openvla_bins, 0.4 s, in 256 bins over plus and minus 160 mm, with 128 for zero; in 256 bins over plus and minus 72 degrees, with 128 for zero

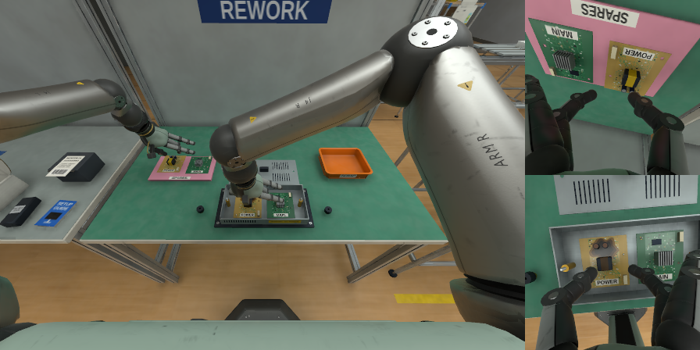R -40 67 595, 4 37 93, 100 -1 -4, 44, tips 0 -31 145, 23 100 131, 0 30 147, -23 102 129. L -388 -97 744, 9 38 92, -99 14 4, 44, tips 0 32 145, 23 -100 132, 0 -30 146, -23 -99 133. Base. Head 0 48. Camera 580, 0 -67 -75

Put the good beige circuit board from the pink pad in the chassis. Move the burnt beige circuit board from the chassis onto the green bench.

118 129 129 128 128 128 89 128 128 128 128 128 128 128 128 128 128 128 128 110 129 131 131 128 137 90 128 128 128 128 128 128 128 128 128 128 128 128 128 128 128 128 128
